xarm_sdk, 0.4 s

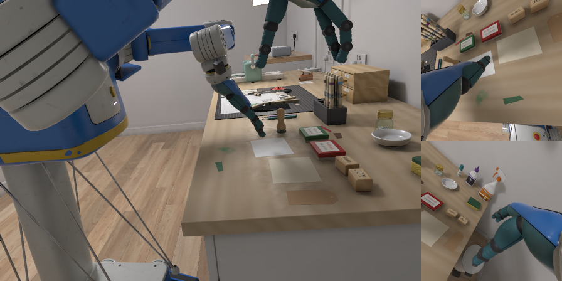R 577 -203 264, 0 0 -100, 100 0 0, 96, tips 15 -12 123, 21 106 124, 4 106 125. L 432 14 74, -32 -21 -92, -77 -51 38, 28, tips 55 -104 74, 26 -141 100, 4 -153 103. Camera 510 -708 307, -16 93 -32, 99 14 -10
right.set_servo_cartesian([576.8, -203.4, 264.0, -179.9, 0.0, 90.0])
right.set_gripper_position(850)
right.move_thumb(15.0, -12.0, 123.1)
right.move_index(21.2, 105.6, 124.3)
right.move_middle(4.0, 106.3, 125.3)
left.set_servo_cartesian([431.6, 14.1, 74.2, 157.4, 0.1, -56.8])
left.set_gripper_position(251)
left.move_thumb(55.4, -103.5, 74.2)
left.move_index(26.4, -140.9, 100.3)
left.move_middle(4.1, -153.0, 102.5)

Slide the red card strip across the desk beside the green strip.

right.set_servo_cartesian([576.9, -203.5, 263.8, -179.9, 0.1, 90.0])
left.set_servo_cartesian([511.1, 80.6, 77.9, 157.3, 0.2, -57.4])
left.set_gripper_position(253)
left.move_index(26.7, -143.3, 97.1)
left.move_middle(4.1, -152.3, 103.1)
